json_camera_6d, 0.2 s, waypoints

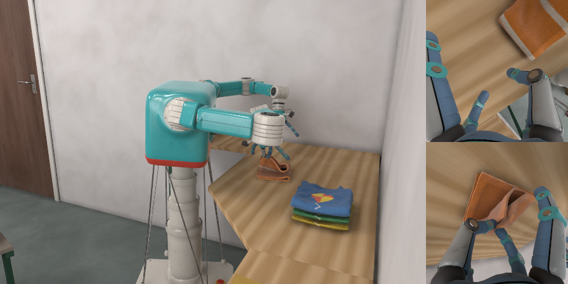R 236 56 1471, 25 75 61, 48 -64 60, 0, tips 0 -8 121, 75 0 122, 0 4 119, -84 0 118. L 309 -27 1690, -5 100 3, -20 2 -98, 44, tips 0 29 123, 96 0 109, 0 -28 123, -92 0 112. Base. Camera 564, 0 -96 -28
{"right": {"position": [0.236, 0.056, 1.471], "rotation": [-0.842, -0.146, 0.519, 0.479, -0.644, 0.596], "gripper": 0.000, "thumb": [0.000, -0.008, 0.121], "index": [0.075, 0.000, 0.122], "middle": [0.000, 0.004, 0.119], "ring": [-0.084, 0.000, 0.118]}, "left": {"position": [0.309, -0.027, 1.690], "rotation": [0.979, 0.058, -0.194, -0.195, 0.018, -0.981], "gripper": 0.044, "thumb": [0.000, 0.029, 0.123], "index": [0.096, 0.000, 0.109], "middle": [0.000, -0.028, 0.123], "ring": [-0.092, 0.000, 0.112]}, "base": [0.000, 0.000, 0.000]}

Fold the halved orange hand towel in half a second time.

{"right": {"position": [0.243, 0.024, 1.488], "rotation": [-0.856, -0.143, 0.497, 0.464, -0.638, 0.615], "gripper": 0.000, "thumb": [0.000, 0.014, 0.104], "index": [0.076, 0.000, 0.122], "middle": [0.000, -0.023, 0.095], "ring": [-0.085, 0.000, 0.118]}, "left": {"position": [0.309, -0.027, 1.690], "rotation": [0.978, 0.056, -0.201, -0.203, 0.030, -0.979], "gripper": 0.043, "thumb": [0.000, 0.029, 0.123], "index": [0.096, 0.000, 0.108], "middle": [0.000, -0.028, 0.123], "ring": [-0.096, 0.000, 0.109]}, "base": [0.000, 0.000, 0.001]}
